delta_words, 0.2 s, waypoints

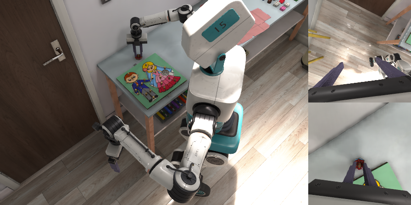R -133 1276 1220, 0 100 0, 100 0 3, 27. L -156 1038 410, 0 100 0, 28 0 96, 128. Base. Camera 1304, -2 84 54, 100 2 0

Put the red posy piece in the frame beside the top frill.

R down 5 close 27 L right 0
